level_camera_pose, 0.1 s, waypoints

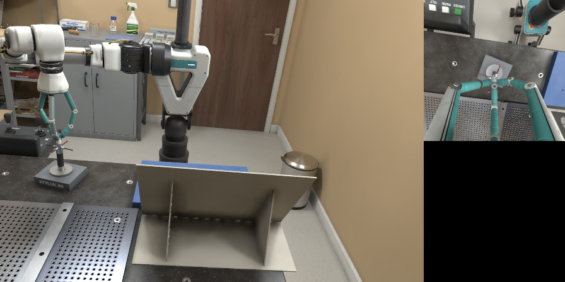R -419 519 969, 0 100 0, 94 0 -33, 14, tips 0 -13 199, 12 7 199, -12 7 199. Base. Camera 680, 5 45 89, 99 -11 0
R395630492500600500594500467014t500500500i500500500m500500500 B500500500

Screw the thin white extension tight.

R395630492500600500588500547021t500496500i503502500m497501500
